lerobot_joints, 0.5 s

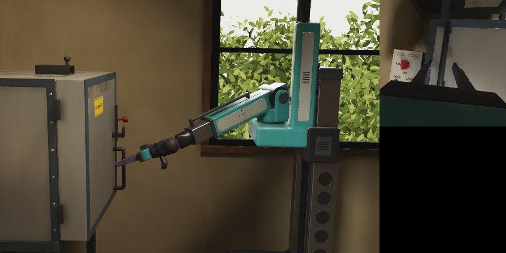R joints -28 70 80 99 39 -84, 786 209 897, 90 -22 -37, 24 97 0, 64. Torso joints 686. Camera 440 2307 1425, 1 -99 -16, -100 -1 2
{"j1.pos": -28.5, "j2.pos": 69.5, "j3.pos": 80.3, "j4.pos": 99.4, "j5.pos": 39.2, "j6.pos": -83.7, "grip.pos": 50, "t1.pos": 686.1}

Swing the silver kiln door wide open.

{"j1.pos": -28.5, "j2.pos": 69.6, "j3.pos": 80.2, "j4.pos": 99.6, "j5.pos": 39.2, "j6.pos": -83.9, "grip.pos": 18, "t1.pos": 686.0}
